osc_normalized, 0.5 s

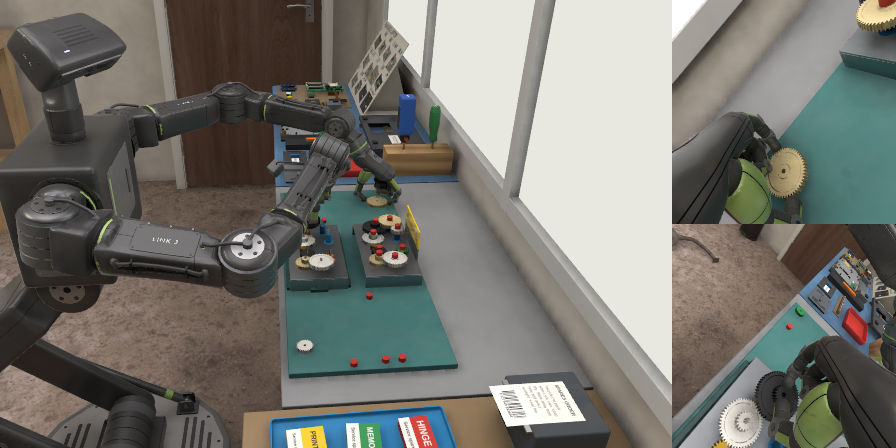R 470 62 83, 0 0 -100, -17 99 0, 6, tips 17 32 106, 18 61 109, 6 45 63, -10 43 56, -22 42 51. L 657 258 15, -1 -1 -100, -94 34 0, 35, tips 15 -13 112, 15 -81 113, 6 -44 74, -10 -40 66, -22 -39 59. Base. Camera 401 -1081 715, 10 87 -49, 99 -10 2

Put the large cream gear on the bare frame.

[0.000, 0.000, 0.000, 0.000, 0.000, 0.000, 1.00, 0.000, 0.000, 0.000, 0.000, 0.000, 0.000, 0.000, 0.000, 0.000, 0.000, 0.000, 0.000, 0.000, 0.000, 0.000, -0.003, -0.004, -0.022, 0.000, 0.000, 0.000, 0.44, 0.006, -0.016, -0.006, 0.006, 0.015, -0.005, 0.000, 0.000, -0.014, 0.000, 0.002, -0.016, -0.001, 0.000, -0.018, 0.000, 0.000, 0.000]
